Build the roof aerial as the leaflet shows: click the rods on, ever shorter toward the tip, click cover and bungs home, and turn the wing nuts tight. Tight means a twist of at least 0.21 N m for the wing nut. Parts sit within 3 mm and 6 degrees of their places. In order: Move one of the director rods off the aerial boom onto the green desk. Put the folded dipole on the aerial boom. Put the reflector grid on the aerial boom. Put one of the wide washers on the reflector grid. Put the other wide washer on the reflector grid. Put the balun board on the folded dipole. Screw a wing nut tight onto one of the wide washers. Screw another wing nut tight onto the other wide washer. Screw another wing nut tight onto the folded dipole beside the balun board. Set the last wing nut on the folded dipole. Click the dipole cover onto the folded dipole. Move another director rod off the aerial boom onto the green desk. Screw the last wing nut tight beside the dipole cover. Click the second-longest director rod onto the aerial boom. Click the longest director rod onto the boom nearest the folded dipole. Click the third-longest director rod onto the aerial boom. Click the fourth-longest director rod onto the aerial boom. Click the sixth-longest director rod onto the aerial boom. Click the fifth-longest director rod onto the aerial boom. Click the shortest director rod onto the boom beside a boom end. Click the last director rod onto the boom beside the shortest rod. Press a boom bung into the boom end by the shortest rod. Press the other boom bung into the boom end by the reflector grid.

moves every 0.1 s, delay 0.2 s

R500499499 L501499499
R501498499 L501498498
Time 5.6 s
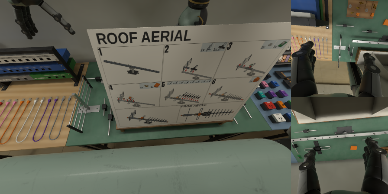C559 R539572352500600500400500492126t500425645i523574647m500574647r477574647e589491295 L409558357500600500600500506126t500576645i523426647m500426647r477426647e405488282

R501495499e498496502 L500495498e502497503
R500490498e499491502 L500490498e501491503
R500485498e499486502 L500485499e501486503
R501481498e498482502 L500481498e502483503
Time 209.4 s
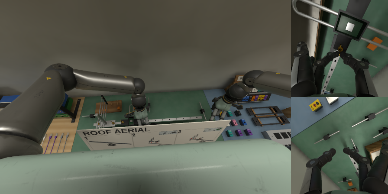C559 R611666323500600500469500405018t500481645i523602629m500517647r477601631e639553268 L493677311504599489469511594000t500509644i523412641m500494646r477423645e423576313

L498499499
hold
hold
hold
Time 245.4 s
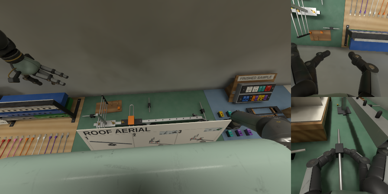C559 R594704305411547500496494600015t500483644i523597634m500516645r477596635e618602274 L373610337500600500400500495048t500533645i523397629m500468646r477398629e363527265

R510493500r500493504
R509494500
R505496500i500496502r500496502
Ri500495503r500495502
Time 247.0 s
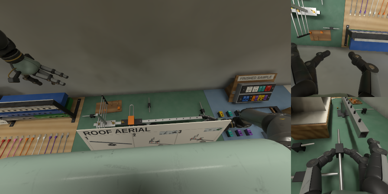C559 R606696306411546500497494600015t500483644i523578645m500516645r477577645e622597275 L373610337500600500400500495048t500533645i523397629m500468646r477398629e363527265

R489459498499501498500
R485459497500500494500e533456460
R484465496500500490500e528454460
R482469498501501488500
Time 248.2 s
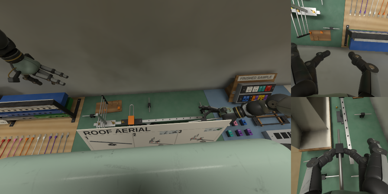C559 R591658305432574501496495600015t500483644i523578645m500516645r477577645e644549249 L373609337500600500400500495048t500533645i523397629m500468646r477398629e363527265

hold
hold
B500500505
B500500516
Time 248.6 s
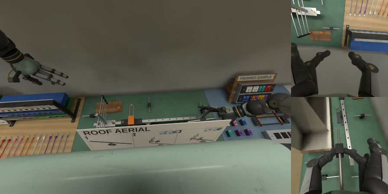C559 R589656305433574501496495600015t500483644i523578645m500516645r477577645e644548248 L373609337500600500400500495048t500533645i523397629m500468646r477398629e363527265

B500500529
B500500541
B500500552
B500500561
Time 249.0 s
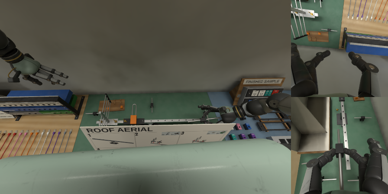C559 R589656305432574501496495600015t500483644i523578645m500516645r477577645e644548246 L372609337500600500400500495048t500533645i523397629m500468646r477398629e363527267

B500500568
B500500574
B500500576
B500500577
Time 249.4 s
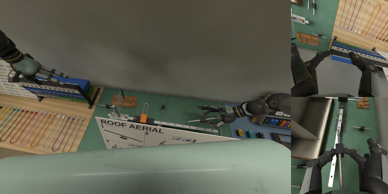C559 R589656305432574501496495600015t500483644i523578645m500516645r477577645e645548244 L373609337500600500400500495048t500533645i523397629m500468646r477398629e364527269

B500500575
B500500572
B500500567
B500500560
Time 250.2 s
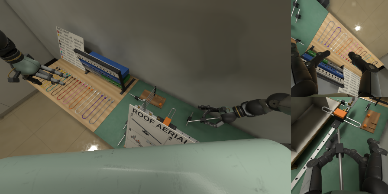C559 R589656305432574501496495600015t500483644i523578645m500516645r477577645e645548246 L373609337500600500400500495048t500533645i523397629m500468646r477398629e364527267

hold
hold
hold
R500499499
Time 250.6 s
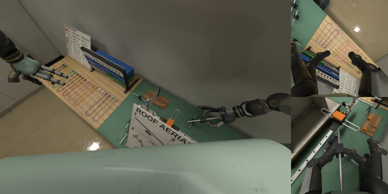C559 R589656305432574501496495600015t500483644i523578645m500516645r477577645e644548249 L373609337500600500400500495048t500533645i523397629m500468646r477398629e363527265

hold
hold
R497505500
R493513502500499500500
R488522505500498500500
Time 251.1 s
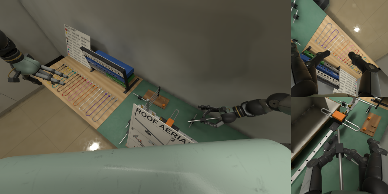C559 R589656305432574501496495600015t500483644i523578645m500516645r477577645e644548248 L373609337500600500400500495048t500533645i523397629m500468646r477398629e363527265

R485529507500497500500
R482535507500496500500
R481538507500495499500
R481539507500494499500
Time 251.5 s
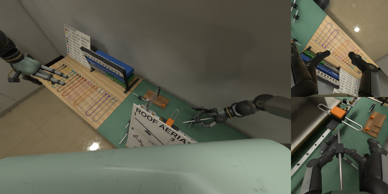C559 R584667308432573499493495600015t500483644i523578645m500516645r477577645e643558252 L373609337500600500400500495048t500533645i523397629m500468646r477398629e363527265

R482540506500492499500
R482539503500489499500
R481536501501487499500
R481528498501486499500
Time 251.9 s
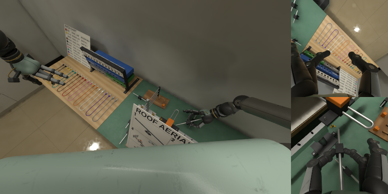C559 R576685311433574491482495598015t500483644i523578645m500516645r477577645e638578261 L373609337500600500400500495048t500533645i523397629m500468646r477398629e363527265

R482520496500486499500
R485513495500488498500
R487508494500489499500
R487505493500489499500
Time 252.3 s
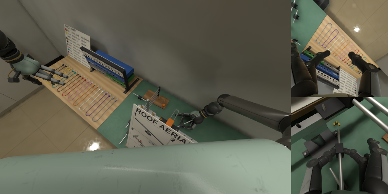C559 R568696310437574478462495592015t500483644i523578645m500516645r477577645e628591271 L373609337500600500400500495048t500533645i523397629m500468646r477398629e363527264

R487504493500488499500
R489503494500490499500
R493502496500493500500
R496501497500496500500
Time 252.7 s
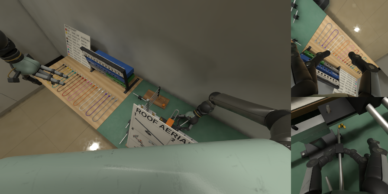C559 R563699307442575468447496585015t500483644i523578645m500516645r477577645e623594277 L373609337500600500400500495048t500533645i523397629m500468646r477398629e363527265

hold
hold
hold
R495500496
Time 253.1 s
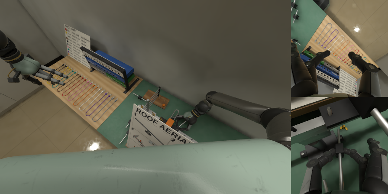C559 R561699306444575465443496582015t500483644i523578645m500516645r477577645e621596279 L373609336500600500400500495048t500533645i523397629m500468646r477398629e363527264

R489501492499501500500
R486502490498501501500
R487503492499502501500
R490503498499505501500
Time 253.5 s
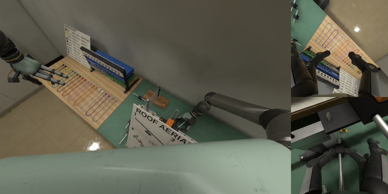C559 R558700304444574464444497583015t500483644i523578645m500516645r477577645e620596279 L373609337500600500400500495048t500533645i523397629m500468646r477398629e363527264

R494501503499508501500
R497500506500510501500
R498501504500510501500
R499501503500510501500e505498493
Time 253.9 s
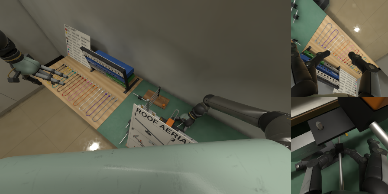C559 R554701305439573468451498587015t500483644i523578645m500516645r477577645e620598277 L373609337500600500400500495048t500533645i523397629m500468646r477398629e363527265

R499500502500510501500
R499499503500510502500
R499500503500511502500
R499500503500511501500
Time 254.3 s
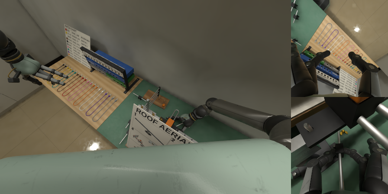C559 R553702307434572477465497594015t500483644i523578645m500516645r477577645e622598273 L373610337500600500400500495048t500533645i523397629m500468646r477398629e363527265

R500501502500510501500
R501500502500506501500
hold
hold
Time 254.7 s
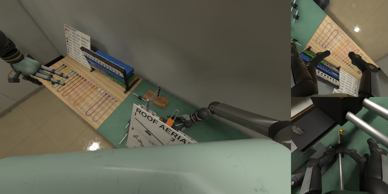C559 R553702308431571487479497598015t500483644i523578645m500516645r477577645e625598268 L373610337500600500400500495048t500533645i523397629m500468646r477398629e363527265

hold
hold
R499500500501504500500
R498500501502508499500
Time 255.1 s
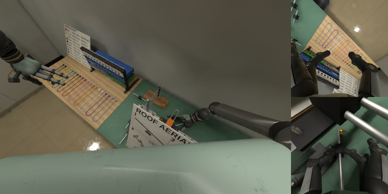C559 R553702308430571487479497598015t500483644i523578645m500516645r477577645e625598268 L373610337500600500400500495048t500533645i523397629m500468646r477398629e363527265

R498500502502510500500
R498500503501510500500
R499500504500510501500
R499500504500510501500
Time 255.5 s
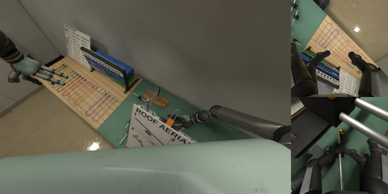C559 R552702310430571497491495599015t500483644i523578645m500516645r477577645e627598264 L373609337500600500400500495048t500533645i523397629m500468646r477398629e363527265

R499500504501510500500
R500500504501510500500
R500499503501510500500
R501499503500510500500
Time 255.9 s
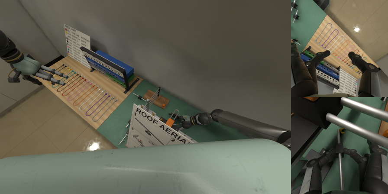C559 R551702312430571507505495600015t500483644i523578645m500516645r477577645e628598259 L373610337500600500400500495048t500533645i523397629m500468646r477398629e363527265

R501499504500509501500
R501500504501509501500
R501499504501510500500
R502499503500510500500
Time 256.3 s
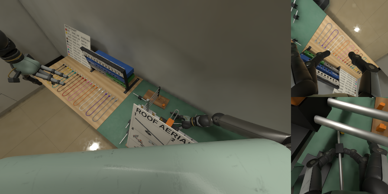C559 R552702315431570517519495598015t500483644i523578645m500516645r477577645e629598256 L373610337500600500400500495048t500533645i523397629m500468646r477398629e363527265

R501499502
hold
hold
hold
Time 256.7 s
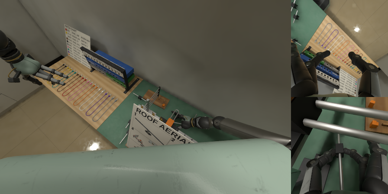C559 R552702316433570525530495595015t500483644i523578645m500516645r477577645e629598253 L373610337500600500400500495048t500533645i523397629m500468646r477398629e363527265

R501500501500504499500
R501500502500508499500
R501499502500510500500
R502499504500510500500
R503499504501510500500
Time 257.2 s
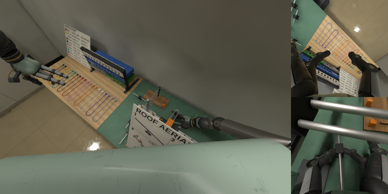C559 R552703317435571528535495594015t500483644i523578645m500516645r477577645e630598251 L373610337500600500400500495048t500533645i523397629m500468646r477398629e363527265

R502499503501510500500e501500496
R502500503500510500500
R503500504500509500500
R503499503501508500500
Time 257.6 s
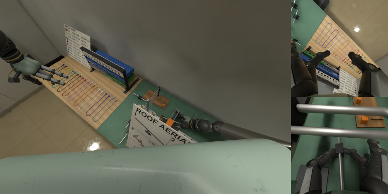C559 R553702319440570538548494587015t500483644i523578645m500516645r477577645e630598248 L373609337500600500400500495048t500533645i523397629m500468646r477398629e363527265

R505499504501507500500
R506499506500505500500
R507500508500502500500
hold
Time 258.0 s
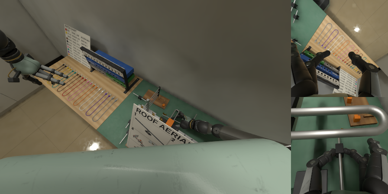C559 R554702321445570545559494581015t500483644i523578645m500516645r477577645e630599246 L373609337500600500400500495048t500533645i523397629m500468646r477398629e363527265

hold
R500499499
hold
R501499498
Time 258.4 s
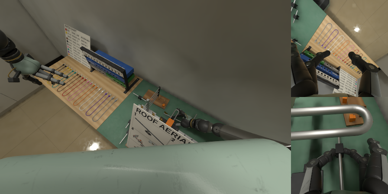C559 R556702324446570546560494580015t500483644i523578645m500516645r477577645e629599247 L373609337500600500400500495048t500533645i523397629m500468646r477398629e363527265

R503499495
R506498491
R512494489
R517490487501500501500
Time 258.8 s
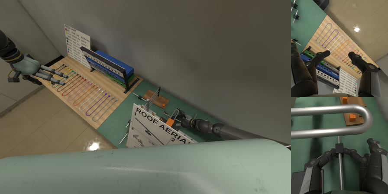C559 R557702323446570546560494580015t500483644i523578645m500516645r477577645e630599246 L373609337500600500400500495048t500533645i523397629m500468646r477398629e363527265

R524488484502499502500
R527486483502498503500
R528485484502497504500
R525486486503496504500
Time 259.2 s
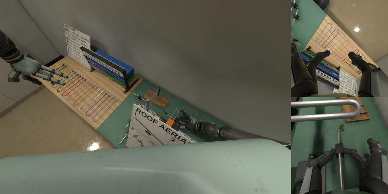C559 R564699318445569547560494580015t500483644i523578645m500516645r477577645e634592244 L373609337500600500400500495048t500533645i523397629m500468646r477398629e363527265

R516492491502497502500
hold
hold
hold
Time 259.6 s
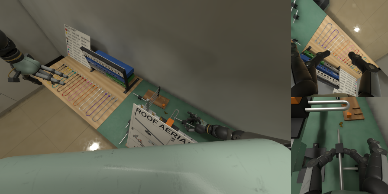C559 R573694312440565546556494583015t500483644i523578645m500516645r477577645e638582243 L373609337500600500400500495048t500533645i523397629m500468646r477398629e363527265

R513496493501496501500
R527493486502492503500
R537493482503491505500
R542495481503491506500
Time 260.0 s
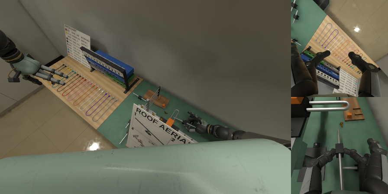C559 R575693311438565545554494584015t500483644i523578645m500516645r477577645e639581243 L373609337500600500400500495048t500533645i523397629m500468646r477398629e363527265

R545498483503490506500
R545501484502489505500
R542505485501490504500
R539508486501493503500
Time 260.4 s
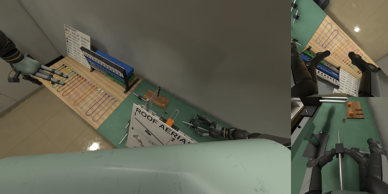C559 R593691304428558538542494590015t500483644i523578645m500516645r477577645e641576243 L373609337500600500400500495048t500533645i523397629m500468646r477398629e363527265

R533511486501495502500
R529513486501497502500
R521514488
R514514491
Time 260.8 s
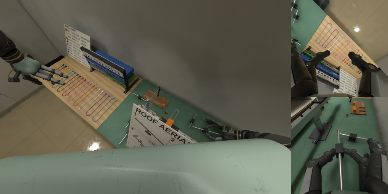C559 R610694298421553530532494595015t500483644i523578645m500516645r477577645e638582244 L373609337500600500400500495048t500533645i523397629m500468646r477398629e363527265

R507512495499500500500
R501510498
R499506500500500500500
hold
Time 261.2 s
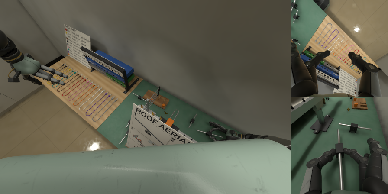C559 R617700294420552530532495595015t500483644i523578645m500516645r477577645e634591247 L373609337500600500400500495048t500533645i523397629m500468646r477398629e363527265

hold
hold
R500500498t500525487m500464480
R500501499
R500502499
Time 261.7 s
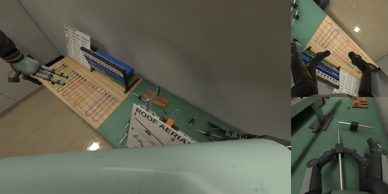C559 R616702294420552530532495595015t500483644i523578645m500516645r477577645e633593247 L373609337500600500400500495048t500533645i523397629m500468646r477398629e363527265

R500503499
R499503499
R499502500
R500501499
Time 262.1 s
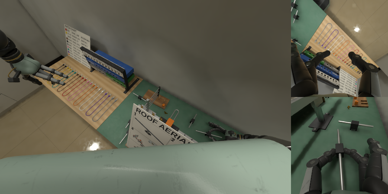C559 R617703294420552529532495595015t500483644i523578645m500516646r477577645e633594248 L373609337500600500400500495048t500533645i523397629m500468646r477398629e363527265

R500501499
R500501499
R499501499
R499502499
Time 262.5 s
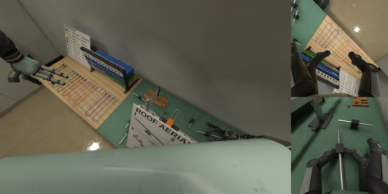C559 R617704294420552530532495595015t500483644i523578645m500516646r477577645e632595248 L373609337500600500400500495048t500533645i523397629m500468646r477398629e363527265

R500499499
hold
hold
hold
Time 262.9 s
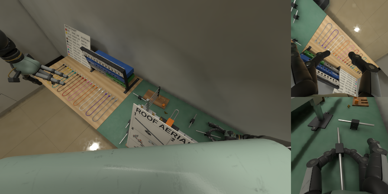C559 R617704294420552530532495595015t500484644i523578645m500516646r477577645e632595249 L373609337500600500400500495048t500533645i523397629m500468646r477398629e363527265

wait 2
R499500499t500519491m500471486
Rt500506498m500490497
R499499499t500499500m500500501
Rm500501500
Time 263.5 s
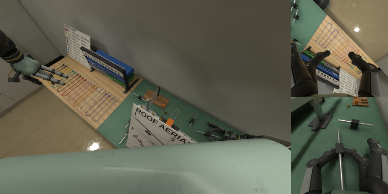C559 R617704294420552530532495595015t500483644i523578645m500517646r477577645e632595248 L373609337500600500400500495048t500533645i523397629m500468646r477398629e363527265

Rt500499500
Rm500500499
Rt500497500m500502499
Rt500492500i500508496m500506500r500508496
